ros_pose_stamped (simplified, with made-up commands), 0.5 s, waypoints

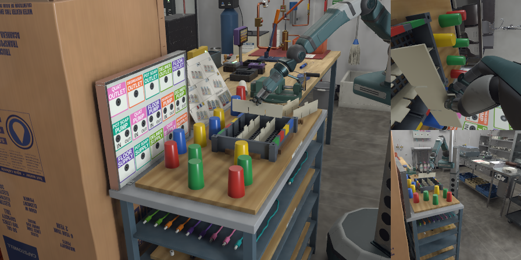R 78 733 192, 48 40 -78, -64 77 0, 0, tips 15 39 124, 24 51 126, 6 54 125. Base. Camera -1242 1536 689, 86 -35 -37, -39 -92 -5
pose: {position: {x: 0.0784, y: 0.7334, z: 0.1917}, orientation: {x: -0.323, y: 0.885, z: 0.114, w: 0.315}}
gripper: {position: 0.0000}
thumb: {thumb_x: 0.0148, thumb_y: 0.0395, thumb_z: 0.1244}
index: {index_x: 0.0241, index_y: 0.0513, index_z: 0.1258}
middle: {middle_x: 0.0056, middle_y: 0.0541, middle_z: 0.1248}
base: {forward: 0.0000, left: 0.0000, turn_left: 0.000}

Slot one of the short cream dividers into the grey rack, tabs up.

pose: {position: {x: 0.0372, y: 0.7816, z: 0.1775}, orientation: {x: -0.281, y: 0.909, z: 0.152, w: 0.268}}
gripper: {position: 0.0001}
thumb: {thumb_x: 0.0162, thumb_y: 0.0524, thumb_z: 0.1197}
index: {index_x: 0.0218, index_y: 0.0433, index_z: 0.1227}
middle: {middle_x: 0.0054, middle_y: 0.0487, middle_z: 0.1223}
